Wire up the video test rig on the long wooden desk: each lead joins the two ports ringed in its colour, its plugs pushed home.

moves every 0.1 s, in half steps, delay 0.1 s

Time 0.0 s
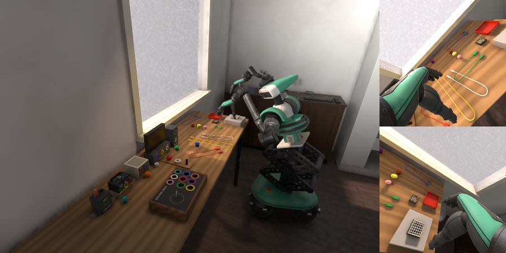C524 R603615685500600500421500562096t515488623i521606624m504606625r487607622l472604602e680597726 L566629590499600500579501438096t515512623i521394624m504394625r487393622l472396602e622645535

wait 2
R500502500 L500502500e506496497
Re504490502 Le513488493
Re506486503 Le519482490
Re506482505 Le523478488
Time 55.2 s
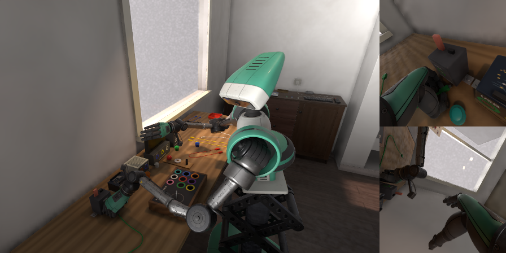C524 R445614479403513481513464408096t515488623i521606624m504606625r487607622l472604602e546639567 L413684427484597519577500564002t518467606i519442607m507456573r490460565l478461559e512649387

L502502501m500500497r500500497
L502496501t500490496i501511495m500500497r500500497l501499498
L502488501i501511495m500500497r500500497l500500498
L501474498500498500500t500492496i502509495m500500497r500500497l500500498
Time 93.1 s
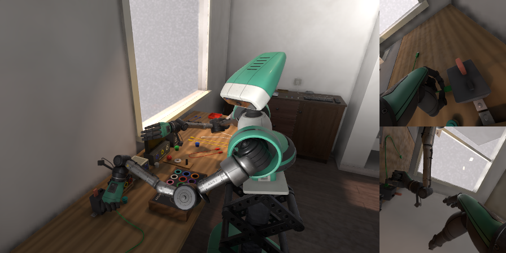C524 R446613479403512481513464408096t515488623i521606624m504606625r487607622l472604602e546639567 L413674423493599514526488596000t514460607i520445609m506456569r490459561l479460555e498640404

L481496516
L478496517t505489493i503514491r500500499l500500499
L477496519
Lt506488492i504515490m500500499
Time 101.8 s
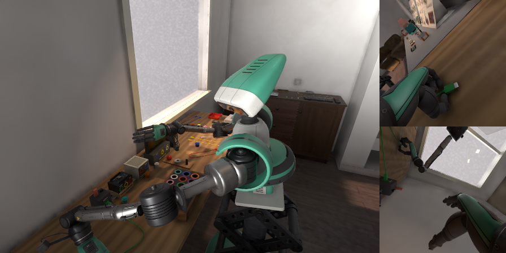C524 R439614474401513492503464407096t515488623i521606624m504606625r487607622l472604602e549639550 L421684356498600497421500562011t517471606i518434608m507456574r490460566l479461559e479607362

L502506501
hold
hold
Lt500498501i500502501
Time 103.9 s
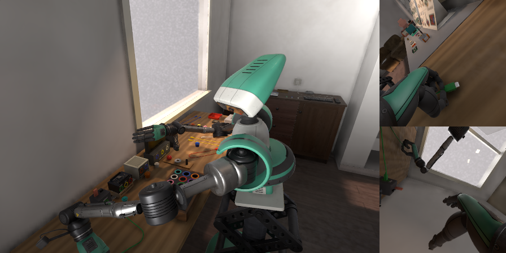C524 R439614474401513492503464407096t515488623i521606624m504606625r487607622l472604602e549639550 L421677357498600497423500564000t518462605i521447607m507456571r490460562l479461556e480603359

L503416537504530502500t500496499m500500497l500500498
L502414543504536502500m500500497r500500497l500500498
L500430538502530501500t501495498i500505498m500500497l500500498
L501454527500522500500t502493497i501506497m500500497r500499497l500499498e504476495
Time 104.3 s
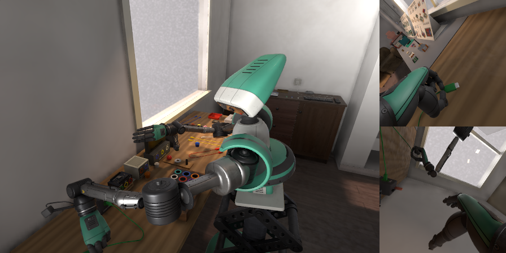C524 R439613474401513492503464407096t515488623i521606624m504606625r487607622l472604602e549639550 L421661365496600500438497579000t517463606i519447608m507456567r490460559l479460554e483597354

L500478513i501507496m500500497l500499498
hold
L500500500501500498500m500499498r500499499l500499499
Lt501493496l500499499
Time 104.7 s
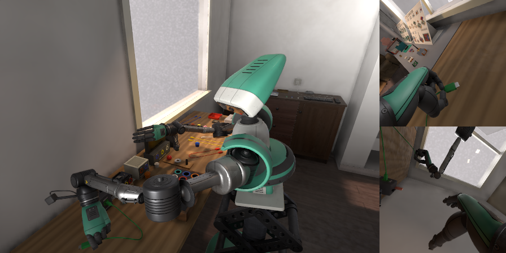C524 R439614474401513492503464407096t515488623i521606624m504606625r487607622l472604602e549640550 L421657367496600500444498583000t517463606i519447608m507456564r490459557l478459552e483594354

Lr500499499
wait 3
L501500498
hold
hold
L502500501
hold
R505498509501500498500 L503500508502504501500
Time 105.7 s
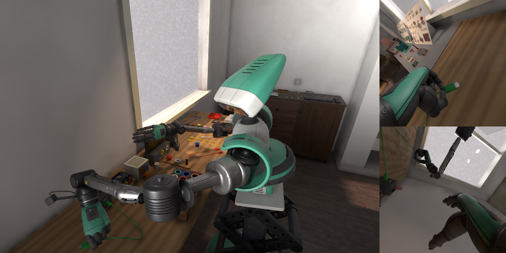C524 R439614474401513492503464407096t515488623i521606624m504606625r487607622l472604602e549640550 L421657367497600500444498583000t517463606i519447608m507455563r490458556l478458551e483594354

R512498521502498496500 L507498519504510502500
R517498530502496496500 L511496529504514502500
R518498532503496497500 L513496530504514502500
R517500530503496497500 L511498529505512502500
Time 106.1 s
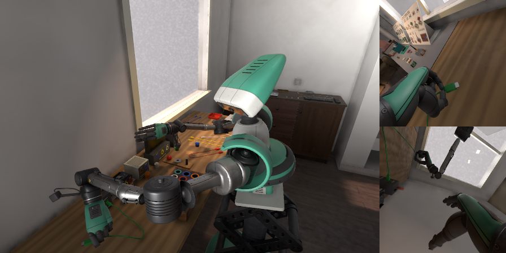C524 R441613479402515491504465406096t515488623i521606624m504606625r487607622l472604602e553632557 L423657372496600503451495587000t517463606i519447608m507455563r490458556l478458551e484594352

R519498526502496496500 L510498527505512502500
R516498527502496496500e521420540 L510498527504514500500
R514498528e517392539 L512498527504514500500
R515498540e524376535 L513498534505516502500
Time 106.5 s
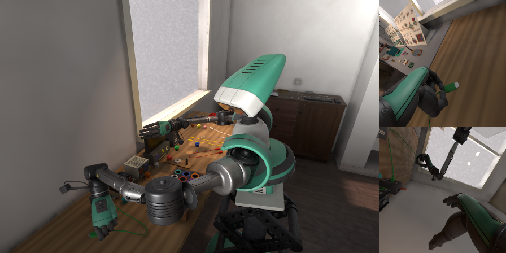C524 R445614484402517488506467406096t515488623i521606624m504606625r487607622l472604602e557614566 L425657378495600507459492591000t517463606i519447608m507455563r490458556l478458551e485594351

R525498551497496501500e537390526 L517496550505522502500
R533500557497492501500e547422517 L522496563504526502500
R534500555497490501500 L526494573504530502500
R528502546497492503500 L532494589501536503500
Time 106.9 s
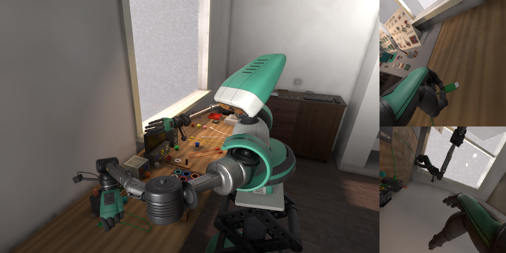C524 R450613493402516485509466406096t515488623i521606624m504606625r487607622l472604602e564599570 L428656387495599510473489596000t517463606i519447608m507455563r490458556l478458551e485593352

R518504532496494505500 L537494603498542504500
R508504517 L537494611493542506500e471488548
L539496612492540507500e467486562
L537500607492538507500e469488567
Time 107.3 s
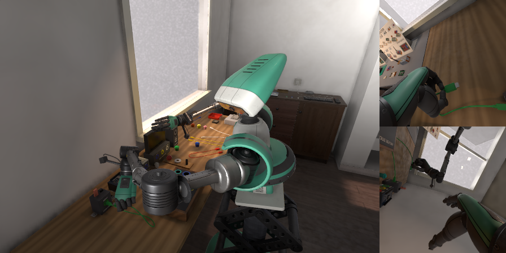C524 R454614501403513480514464408096t515488623i521606624m504606625r487607622l472604602e570596571 L435655409494599509502491600000t517463606i519447608m507455563r490458556l478458551e480591359

L533506596492532507500e472494571
L529522577493522506500e476504566
L524538559497514503500
L514546542497508501500
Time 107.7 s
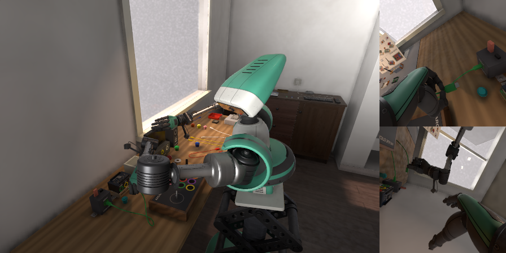C524 R454614501403513480514464408096t515488623i521606624m504606625r487607622l472604602e570596571 L443658431490599504527499596000t517463606i519447608m507455563r490458556l478458551e473591377

L509546528
L508536517
L506522511
hold
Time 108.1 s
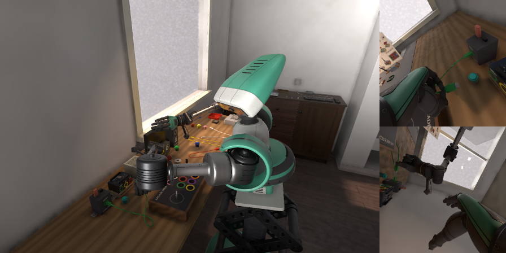C524 R454614501403513480514464408096t515488623i521606624m504606625r487607622l472604602e570596571 L445667437490600503529500596000t517463606i519447608m507455563r490458556l478458551e472595382

hold
hold
hold
L490508502500496500500
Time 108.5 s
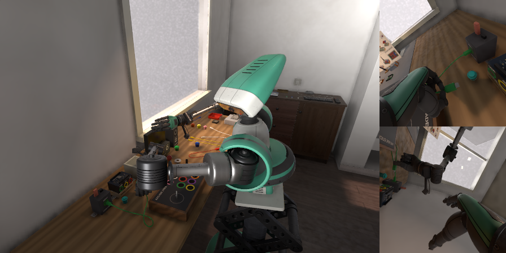C524 R454614501403513480514464408096t515488623i521606624m504606625r487607622l472604602e570596571 L445667438490599503529500596000t517463606i519447608m507455563r490458556l478458551e472595382

L480516504501494498500
L477520507502494496500
L479518508503494497500
L488512503
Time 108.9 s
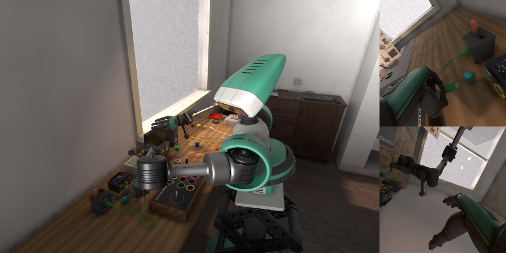C524 R454614501403513480514464408096t515488623i521606624m504606625r487607622l472604602e570596571 L440671439492600504525498597000t517463606i519447608m507455563r490458556l478458551e471598385

hold
hold
L500498500
hold
L497500503
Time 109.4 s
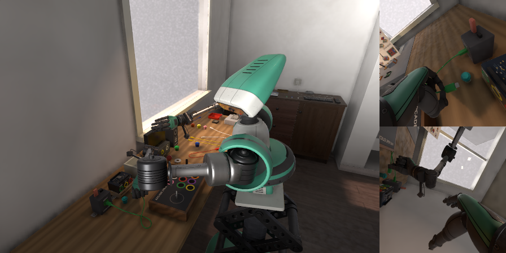C524 R454614501403513480514464408096t515488623i521606624m504606625r487607622l472604602e570596571 L440672439492600504524498597000t517463606i519447608m507455563r490458556l478458551e471598385

L489500506
L476502513503500499500e499496517
L462504520
L454502523503500499500
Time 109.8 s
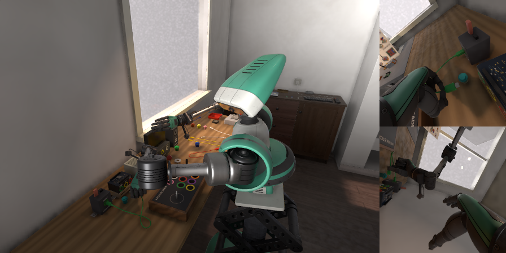C524 R454614501403513480514464408096t515488623i521606624m504606625r487607622l472604602e570596571 L436672441493600505524497597000t517463606i519447608m507455563r490458556l478458551e471598389

L460502521t502492496i502508496r499499500
L468502516502500501500t502491496
L480500511t501491495i500508495
L489498504t501491496i497507496
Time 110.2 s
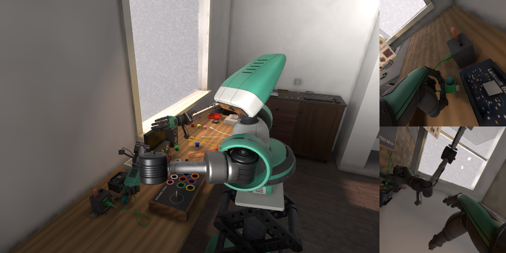C524 R454614501403513480514464408096t515488623i521606624m504606625r487607622l472604602e570596571 L428673445493600506524496597000t517462606i523448608m507455563r490457556l478458551e471599394

Lt501495498i496504498
L500500500t502496498i498504498m500500501
Lr500500501l501500501
Lt502495498
